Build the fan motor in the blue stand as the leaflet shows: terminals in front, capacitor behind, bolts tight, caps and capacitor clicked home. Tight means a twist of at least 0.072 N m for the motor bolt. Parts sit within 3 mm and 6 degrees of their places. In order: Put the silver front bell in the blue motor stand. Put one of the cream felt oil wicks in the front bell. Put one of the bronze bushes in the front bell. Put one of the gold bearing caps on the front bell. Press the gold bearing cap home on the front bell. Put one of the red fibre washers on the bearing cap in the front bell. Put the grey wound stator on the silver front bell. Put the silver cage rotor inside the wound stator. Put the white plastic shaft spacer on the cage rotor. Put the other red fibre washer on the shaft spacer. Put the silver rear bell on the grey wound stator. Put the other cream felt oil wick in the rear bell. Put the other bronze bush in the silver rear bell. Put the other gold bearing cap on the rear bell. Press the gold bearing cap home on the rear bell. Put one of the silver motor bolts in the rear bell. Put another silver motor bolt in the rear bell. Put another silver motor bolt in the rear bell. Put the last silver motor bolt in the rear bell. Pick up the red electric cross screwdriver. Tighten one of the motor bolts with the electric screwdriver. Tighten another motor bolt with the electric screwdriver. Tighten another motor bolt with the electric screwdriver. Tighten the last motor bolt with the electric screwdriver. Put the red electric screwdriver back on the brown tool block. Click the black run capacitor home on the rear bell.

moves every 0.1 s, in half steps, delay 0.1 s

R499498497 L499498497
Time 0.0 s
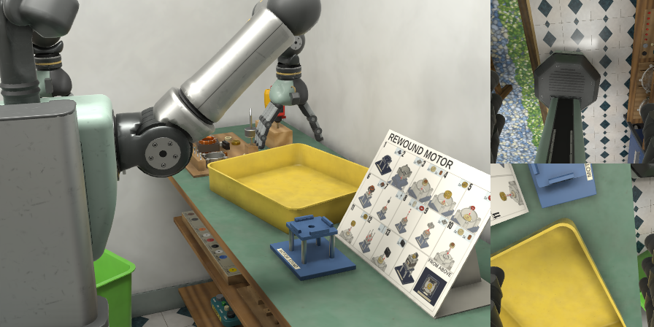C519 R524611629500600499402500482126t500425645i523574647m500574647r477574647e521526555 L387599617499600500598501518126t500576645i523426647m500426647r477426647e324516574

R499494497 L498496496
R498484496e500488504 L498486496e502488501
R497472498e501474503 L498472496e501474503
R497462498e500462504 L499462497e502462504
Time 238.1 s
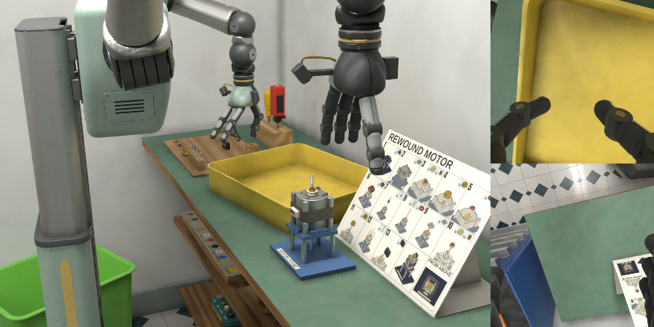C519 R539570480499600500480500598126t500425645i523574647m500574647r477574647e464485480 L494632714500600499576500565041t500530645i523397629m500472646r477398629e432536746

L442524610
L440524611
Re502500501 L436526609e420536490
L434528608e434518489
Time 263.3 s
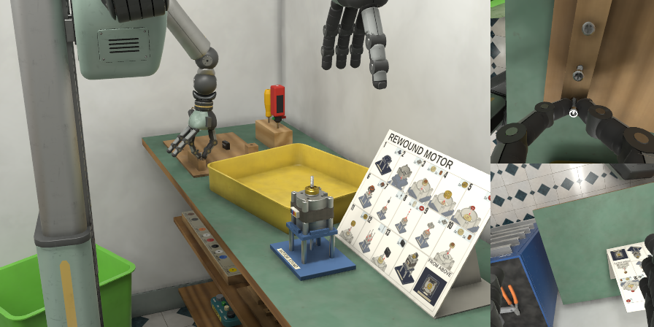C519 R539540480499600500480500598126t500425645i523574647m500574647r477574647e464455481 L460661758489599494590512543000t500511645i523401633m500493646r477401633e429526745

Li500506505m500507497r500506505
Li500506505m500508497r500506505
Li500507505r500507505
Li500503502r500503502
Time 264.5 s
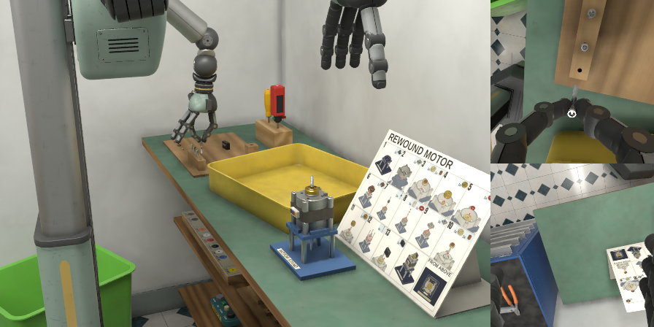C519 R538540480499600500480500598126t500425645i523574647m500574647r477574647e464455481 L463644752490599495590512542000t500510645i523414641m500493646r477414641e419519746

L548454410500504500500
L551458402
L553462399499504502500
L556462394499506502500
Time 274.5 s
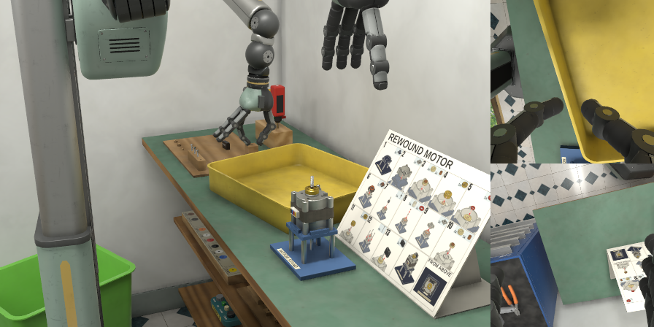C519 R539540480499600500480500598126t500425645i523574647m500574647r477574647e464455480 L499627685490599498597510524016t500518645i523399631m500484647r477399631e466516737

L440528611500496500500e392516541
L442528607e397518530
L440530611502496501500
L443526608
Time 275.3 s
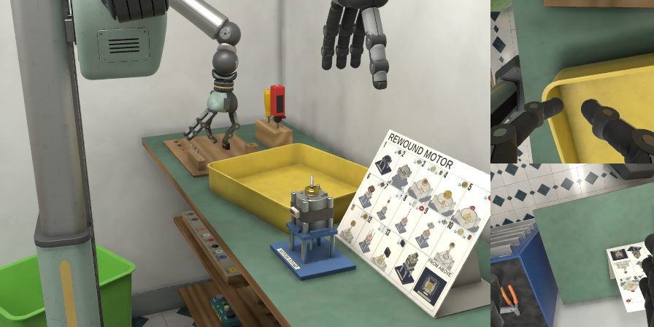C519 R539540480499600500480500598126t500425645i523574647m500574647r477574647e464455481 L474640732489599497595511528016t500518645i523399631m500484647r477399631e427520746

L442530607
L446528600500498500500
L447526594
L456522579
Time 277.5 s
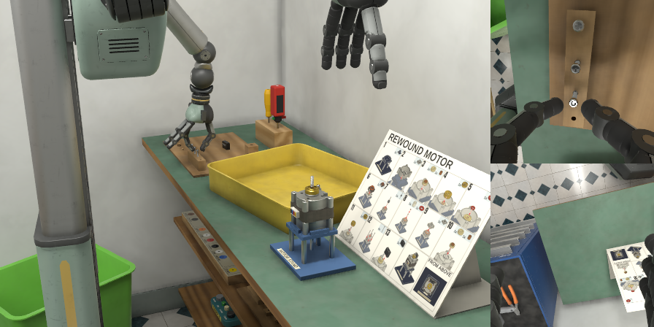C519 R539540480499600500480500598126t500425645i523574647m500574647r477574647e464455481 L457659766488599497594512531016t500518645i523399631m500484647r477399631e429526745

hold
hold
R497498498
L499500497
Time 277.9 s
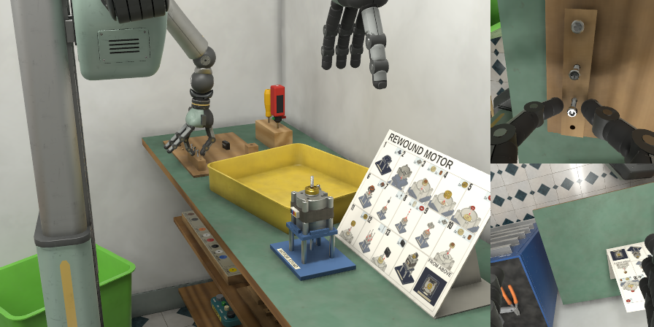C519 R539540480499600500480500598126t500425645i523574647m500574647r477574647e464455481 L457661766488599497594512531016t500518645i523399631m500484647r477399631e429527745

Lt500498500i500498498m500502500r500498498
Lt500495500m500505500
hold
Lt500495500m500505500
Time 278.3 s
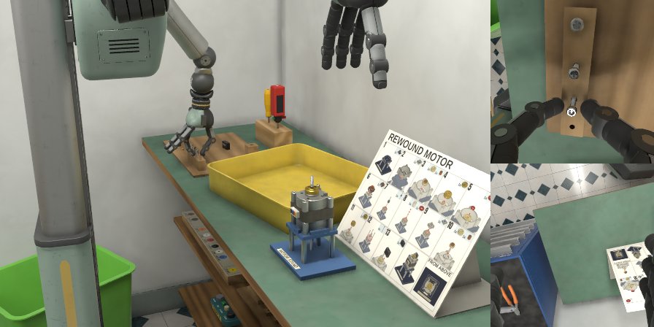C519 R539540480499600500480500598126t500425645i523574647m500574647r477574647e464455481 L457661766488599497594512531011t500515645i523399631m500487647r477399631e429527745

Lt500495500m500505500
Lt500495500m500505500
Lt500501500m500505500
Lt500498499i500498498m500502499r500498498
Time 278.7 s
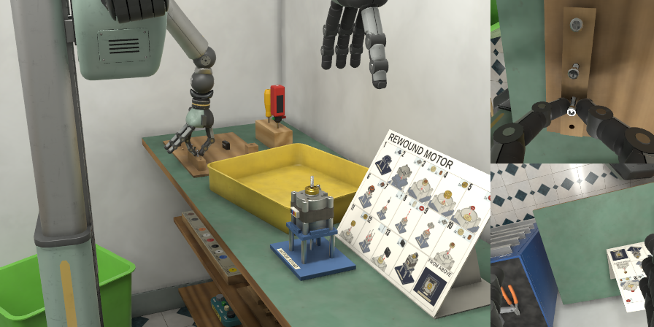C519 R539540480499600500480500598126t500425645i523574647m500574647r477574647e464455481 L457661766489599497594512531002t500512645i523400631m500492647r477400631e429527745

Lt500495498i500500499m500506497r500500499
Lt500493497i500503503m500506496r500503503
Li500505504m500506497r500505504
Lt500494498i500504503m500504498r500504503
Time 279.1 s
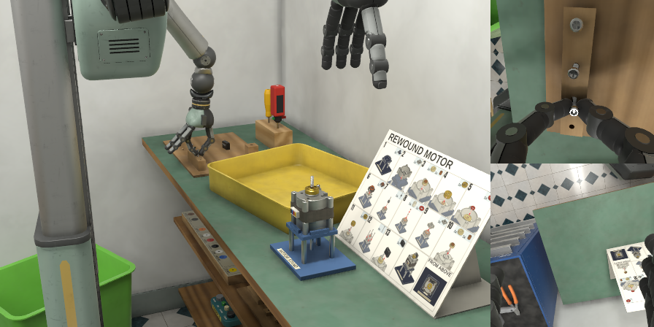C519 R539540480499600500480500598126t500425645i523574647m500574647r477574647e464455481 L457661766488599497594512531000t500511645i523403634m500494646r477403634e429527745

Lt500497499m500503499
Li500502501r500502501
hold
L498494499i500502501r500502501
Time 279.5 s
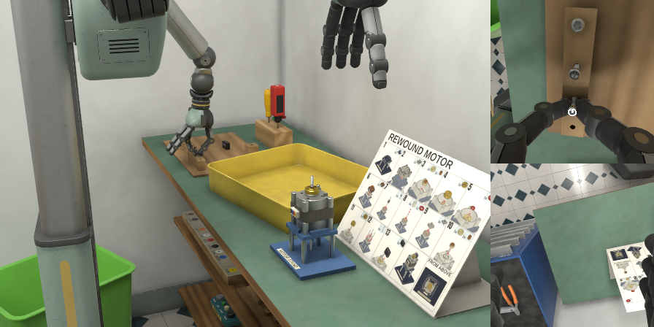C519 R539540480499600500480500598126t500425645i523574647m500574647r477574647e464455481 L457661766488599497594512531000t500510645i523407637m500493646r477407637e429527745

L498478499i500503502r500503502
L498458499
L498442499
L500436493
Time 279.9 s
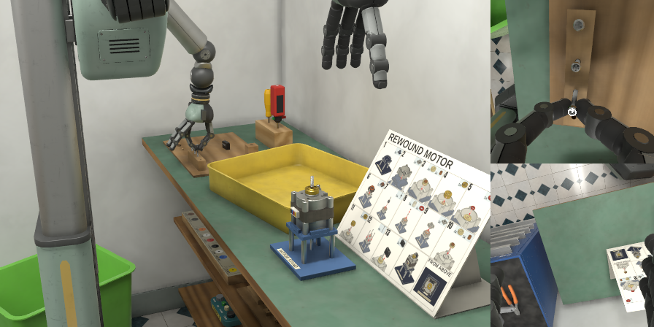C519 R539540480499600500480500598126t500425645i523574647m500574647r477574647e464455481 L457653766489599497594512531000t500510645i523410639m500493646r477410639e423523746

L508442475
L518450453
L530456425
L538460404
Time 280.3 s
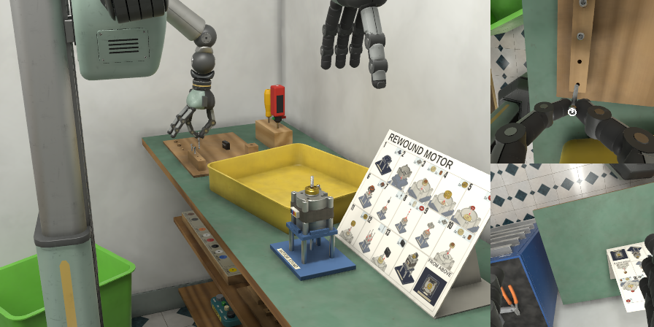C519 R539540480499600500480500598126t500425645i523574647m500574647r477574647e464455481 L461642756489599497594512531000t500510645i523410639m500493646r477410639e417519746

L544462394
L544464389
L546468383
L545472385
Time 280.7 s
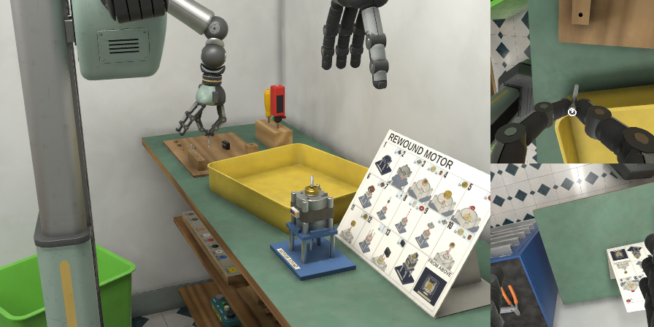C519 R539540480499600500480500598126t500425645i523574647m500574647r477574647e464455481 L471634732489599498594511531000t500510645i523410639m500493646r477410639e421519746

L546472386e569508501
L546474386e579502500
L547474384
L546474383
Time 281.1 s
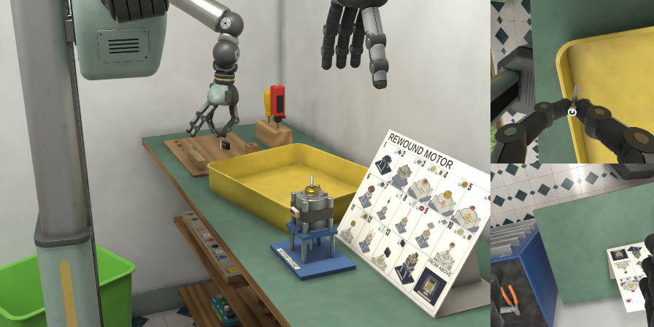C519 R539540480499600500480500598126t500425645i523574647m500574647r477574647e464455481 L481628707489599497594511531000t500510645i523410639m500493646r477410639e437521745

L545474385
L547474381
L547474381e627498454
L548476380e631484443
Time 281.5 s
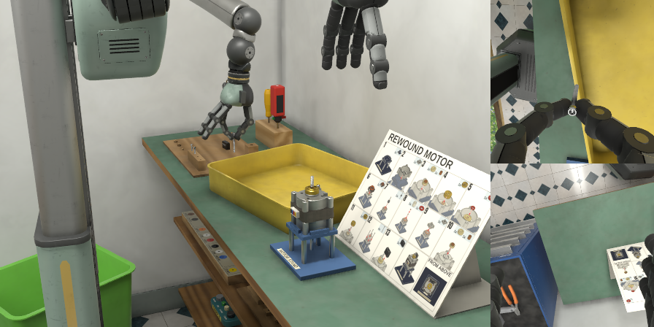C519 R539540480499600500480500598126t500425645i523574647m500574647r477574647e464455481 L491623681489599497594511531000t500510645i523410639m500493646r477410639e462522738

L547478384e627474431
L545482385e617482420
L546484383e613472406
L545486385e601478399
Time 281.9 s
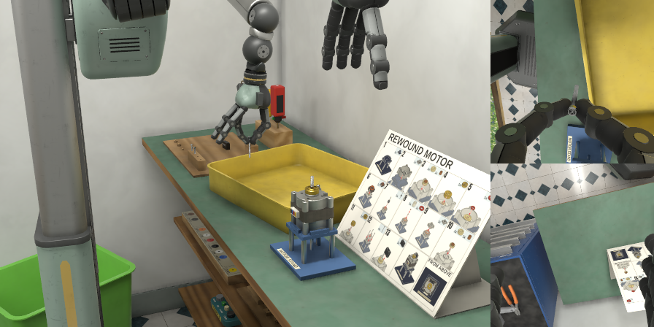C519 R539540480499600500480500598126t500425645i523574647m500574647r477574647e464455480 L501619659489599498594511531000t500510645i523410639m500493646r477410639e483519726

L545486385e586492397
L544488382e574504395
L542492385e560494394
L545494385e555482384
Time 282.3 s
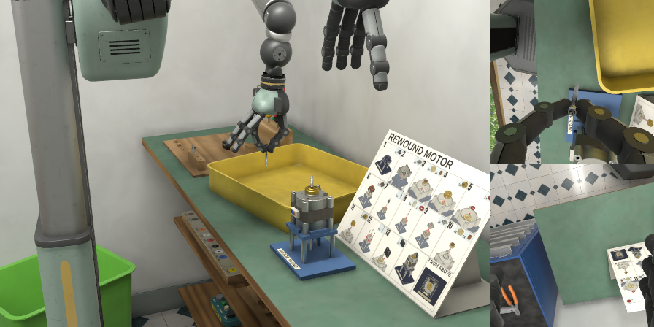C519 R539540480499600500480500598126t500425645i523574647m500574647r477574647e464455481 L512617631489599498594511531000t500510645i523410639m500493646r477410639e505516697

L547500384e549490378
L546500386e534502383
L543502388
L539502398498500499500
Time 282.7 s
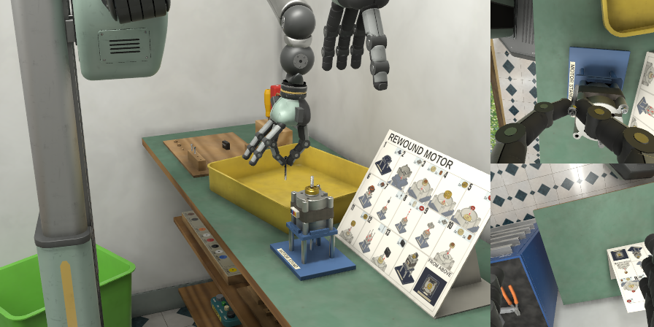C519 R539541480499600500480500598126t500425645i523574647m500574647r477574647e464455481 L523618605489599498594511531000t500510645i523410639m500493646r477410639e513515671

L531502416
L524502435
L514502460
L508500479
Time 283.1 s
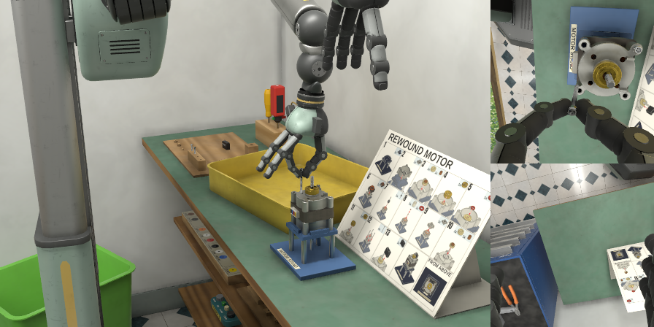C519 R539540480499600500480500598126t500425645i523574647m500574647r477574647e464455481 L529618590489599498594511531000t500510645i523410639m500493646r477410639e514517656

L501498494
hold
hold
L497498501
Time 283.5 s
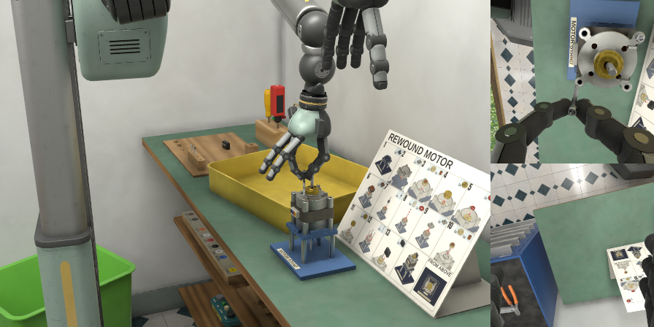C519 R539540480499600500480500598126t500425645i523574647m500574647r477574647e464455481 L529618589489599497594511531000t500510645i523410639m500493646r477410639e514517654

L497500501
L500506500502500501500
L502512501504500500500
L500512500
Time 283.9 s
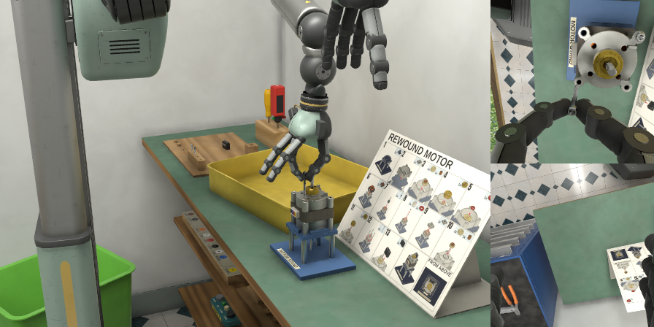C519 R539540480499600500480500598126t500425645i523574647m500574647r477574647e464455481 L530620589489599499594511531000t500510645i523410639m500493646r477410639e514518652

L499508502
hold
L496500502
hold
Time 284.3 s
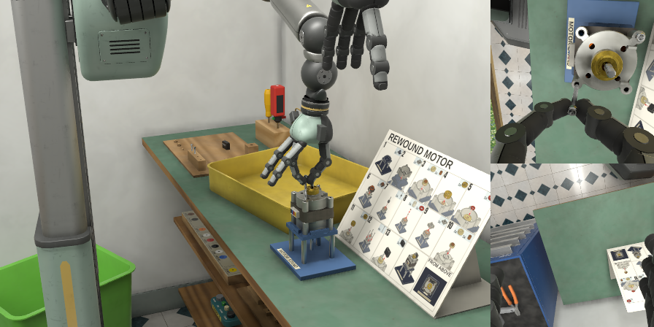C519 R539540480499600500480500598126t500425645i523574647m500574647r477574647e464455481 L530621589489599499594511531000t500510645i523410639m500493646r477410639e514519652

hold
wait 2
L496498502
L495498504
hold
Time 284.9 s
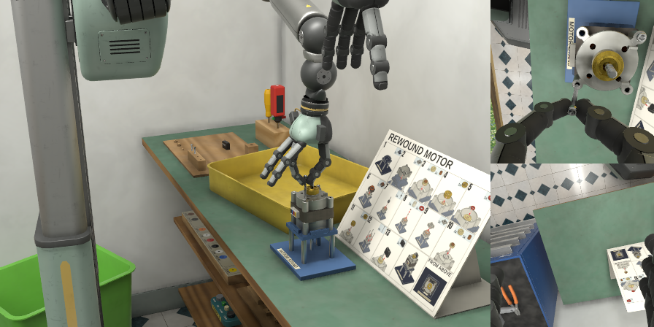C519 R539540480499600500480500598126t500425645i523574647m500574647r477574647e464455481 L530621589489599499594511531000t500510645i523410639m500493646r477410639e514519652

hold
hold
L499500502
hold
L497500501
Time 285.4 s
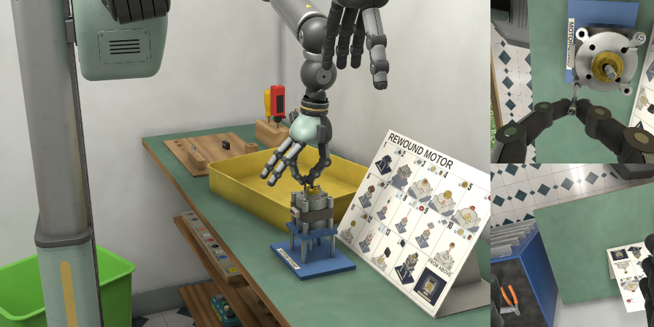C519 R539540480499600500480500598126t500425645i523574647m500574647r477574647e464455481 L530622589489599499594511531000t500510645i523410639m500493646r477410639e514519652

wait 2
L497504501
L499510502
L498518503
L498522503
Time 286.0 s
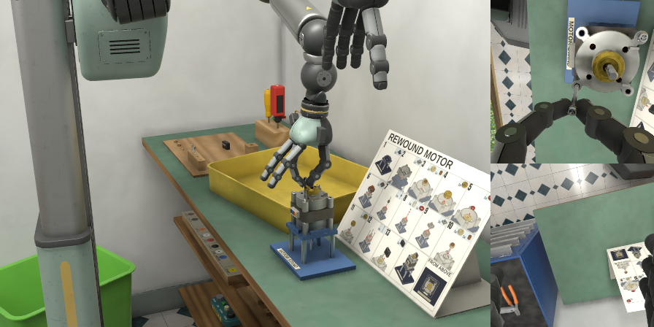C519 R539540480499600500480500598126t500425645i523574647m500574647r477574647e464455481 L530623589489599499594511531000t500510645i523410639m500493646r477410639e513520651

L496522502
L497522501
L497518501
L499514502
